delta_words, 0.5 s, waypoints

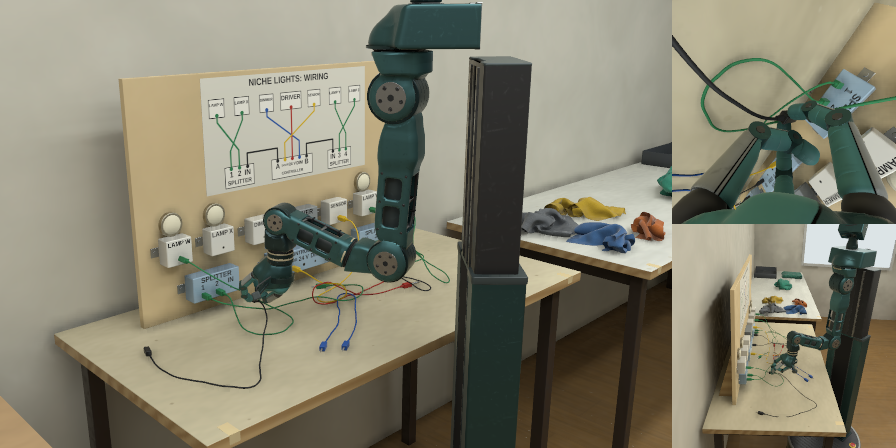R -199 660 1641, -46 75 48, -47 -66 58, 21, tips 0 29 106, 12 7 149, -11 6 149. Base. Camera 735, 0 28 96, 100 1 0

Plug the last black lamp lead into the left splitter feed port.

R left 44 down 14 away 90 tipaway 2 ccw 2 tipright 1 close 15t500500500i482489488m518490488 B500500500
